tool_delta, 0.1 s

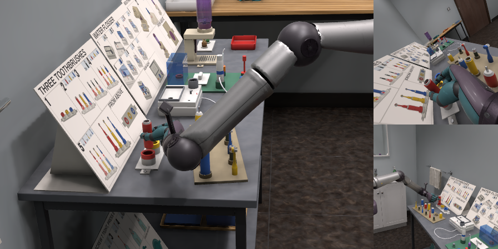R -127 629 1405, -76 29 58, 60 -3 80, 9, tips 16 30 124, 15 63 125, 7 45 63, -10 42 56, -22 42 51. Base. Camera 718, -2 40 92, 100 5 0

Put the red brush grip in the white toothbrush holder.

R495496503500499500491t501513496i502487496m500500500r500500500l500500500 B500500500
